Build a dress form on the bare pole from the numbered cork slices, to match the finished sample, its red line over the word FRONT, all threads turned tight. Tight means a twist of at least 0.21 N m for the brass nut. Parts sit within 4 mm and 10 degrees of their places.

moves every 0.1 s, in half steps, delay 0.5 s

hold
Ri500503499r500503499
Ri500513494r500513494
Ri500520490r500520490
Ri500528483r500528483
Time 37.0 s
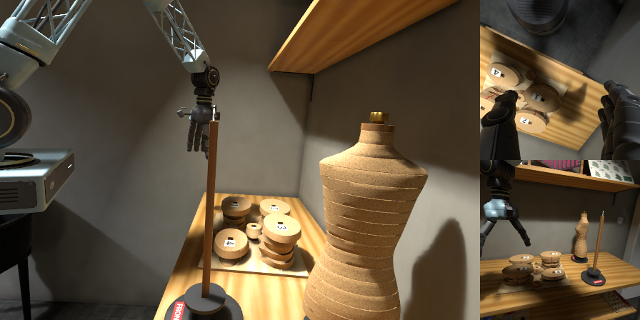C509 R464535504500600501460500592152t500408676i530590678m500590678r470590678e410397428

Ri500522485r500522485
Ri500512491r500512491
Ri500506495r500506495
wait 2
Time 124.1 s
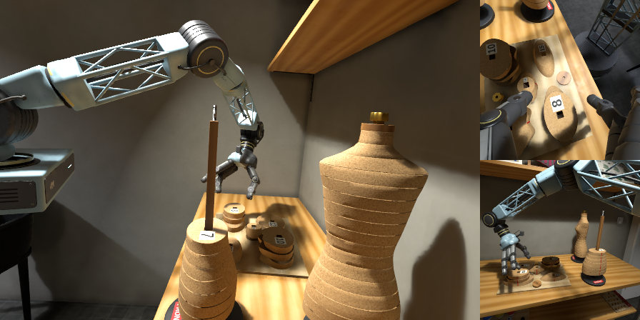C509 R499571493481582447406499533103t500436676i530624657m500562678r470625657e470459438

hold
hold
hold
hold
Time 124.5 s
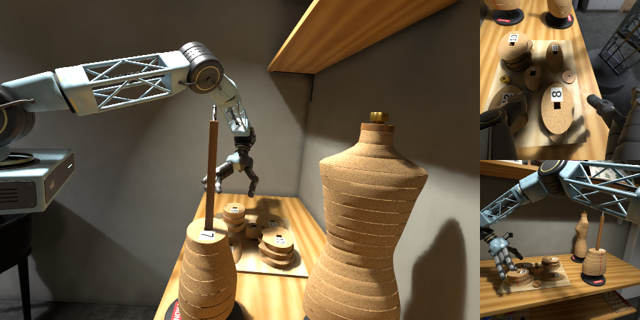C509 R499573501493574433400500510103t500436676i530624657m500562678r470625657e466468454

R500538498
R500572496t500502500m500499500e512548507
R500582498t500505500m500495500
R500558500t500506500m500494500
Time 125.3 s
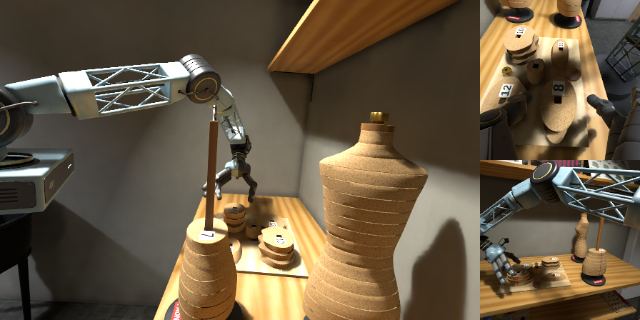C509 R500582503498570429400500503103t500436676i530624657m500562678r470625657e465476459

Rt500498500m500493500
Rt500508500i500496504m500476497r500495504
Rt500519497i500493506m500462491r500493506
Rt500524497i500493506m500463491r500493506
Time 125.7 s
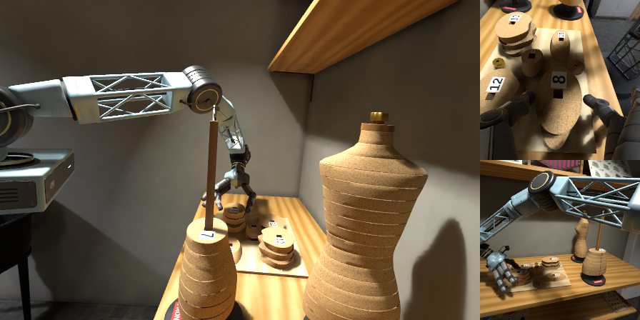C509 R500591503498570429400500503086t500443676i530624657m500553678r470625657e466482461

Rt500526496i500492506r500492506
R500486500t500522497i500492506m500469493r500492506
R500464500t500519498i500492506m500472495r500492506
R500434494t500517498i500492505m500475495r500492505
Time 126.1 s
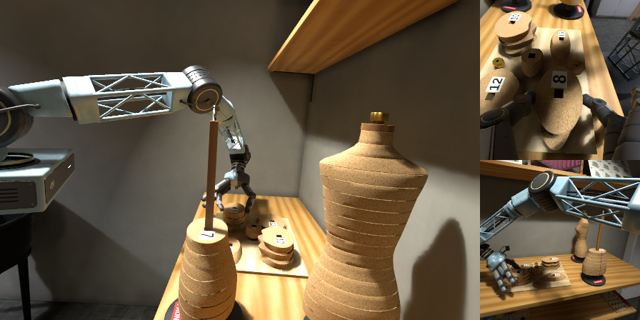C509 R500591503498570429400500503079t500445676i530624658m500548678r470624658e466482461

R499408480t500515499i500492505m500477496r500492505e500432466
R496396460i500492505m500478496r500493504
R493402438t500514499i500492505r500492504
R492410422500500502500m500479497
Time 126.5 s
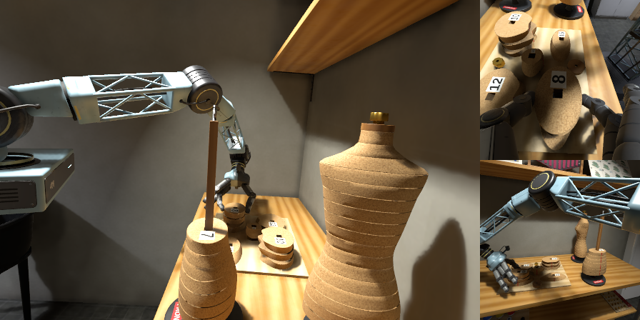C509 R500590503498570429400500503077t500446676i530614665m500546678r470614665e466481461

R492414416500498502500r500494503
R492414414i500499500r500495502e490408421
R490416413e484414421
R492416412e477416423
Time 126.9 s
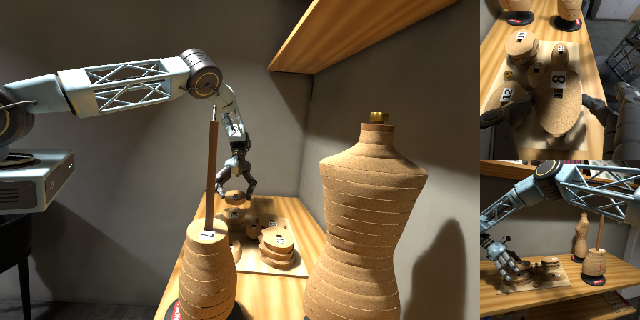C509 R500574499499571429400500502078t500446676i530605672m500547678r470605672e465468454

R492416412498500502500i500498501e469418425
R492414412e463420426
R492416414498498500500e457422428
R492414414
